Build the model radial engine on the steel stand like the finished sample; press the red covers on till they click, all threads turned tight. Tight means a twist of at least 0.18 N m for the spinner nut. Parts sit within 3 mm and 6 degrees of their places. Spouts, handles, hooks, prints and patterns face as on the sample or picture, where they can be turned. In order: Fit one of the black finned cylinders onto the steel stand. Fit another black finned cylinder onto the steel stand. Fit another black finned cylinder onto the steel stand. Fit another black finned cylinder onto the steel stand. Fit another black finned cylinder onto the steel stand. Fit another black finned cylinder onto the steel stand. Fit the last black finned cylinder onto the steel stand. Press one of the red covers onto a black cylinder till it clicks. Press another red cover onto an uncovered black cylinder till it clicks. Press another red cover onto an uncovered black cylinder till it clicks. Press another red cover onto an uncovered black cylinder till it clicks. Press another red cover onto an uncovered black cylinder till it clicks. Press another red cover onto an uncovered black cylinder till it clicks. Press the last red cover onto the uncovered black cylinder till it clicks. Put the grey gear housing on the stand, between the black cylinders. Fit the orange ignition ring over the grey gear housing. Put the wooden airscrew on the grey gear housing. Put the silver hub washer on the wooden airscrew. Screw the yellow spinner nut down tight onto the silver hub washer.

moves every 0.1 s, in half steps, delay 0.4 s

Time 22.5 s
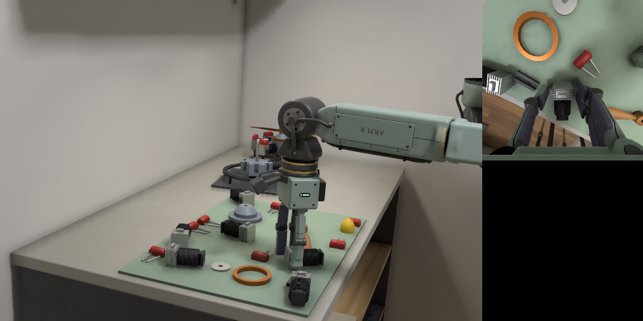C513 R526601498500600500480500598048e608541460

hold
hold
hold
R500492500
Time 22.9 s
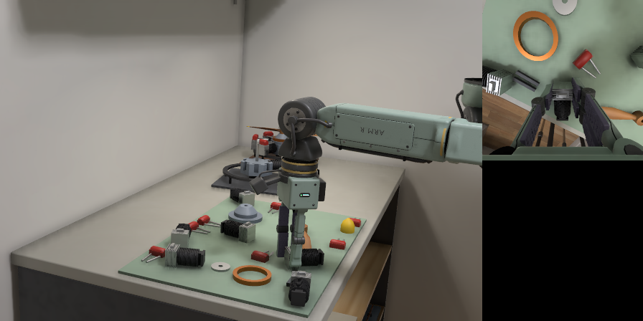C513 R526601498500600500480500598031e608541460

R498478504
R495464522500498500500
R488454554500496500500
R480454582499492497500
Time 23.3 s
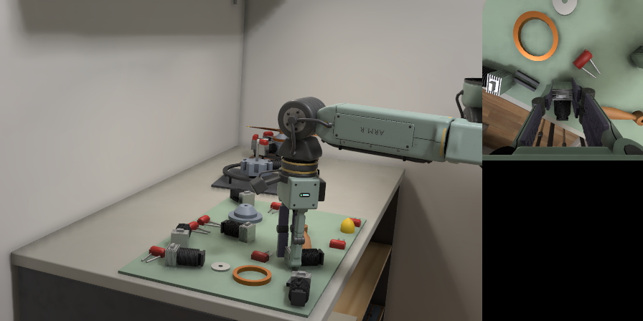C513 R526601498500600500480500598031e608541460

R474464602499490497500
R471476611500490500500
R471482620502490501500
R471486625502488501500e413488550
